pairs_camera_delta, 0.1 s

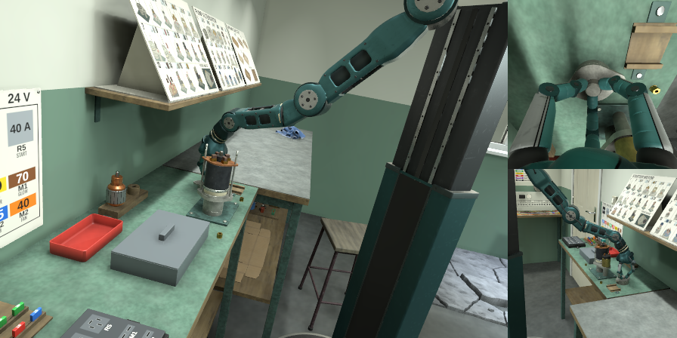R -156 38 1171, -18 93 31, 76 33 -56, 19, tips 0 -17 151, 17 10 151, -14 8 151. Base. Camera 462, 18 -94 -31

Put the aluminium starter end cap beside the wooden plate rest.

position x=+0 y=+1 z=-1 rotation rx=-0.1 ry=+0.0 rz=-0.2 grip=-19 thumb thumb_x=+0 thumb_y=+15 thumb_z=-9 index index_x=-18 index_y=-10 index_z=-12 middle middle_x=+18 middle_y=-11 middle_z=-12 | base forward=+0 left=+0 turn_left=+0.0
